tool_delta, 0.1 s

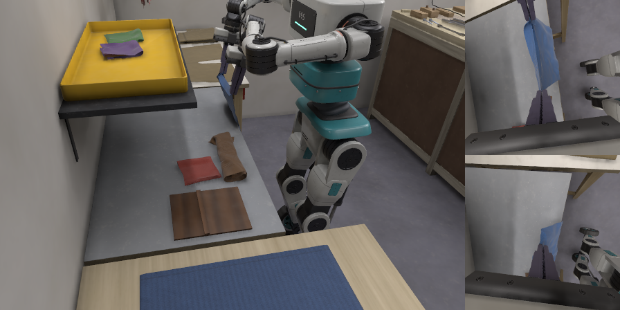R -32 578 1493, -19 96 -18, 95 23 20, 3. L 12 579 1291, -25 96 10, 95 23 20, 2. Base. Camera 756, 1 56 83, 100 -1 0

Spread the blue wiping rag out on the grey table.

R504479519505501499497 L495478519505499501503 B500500500
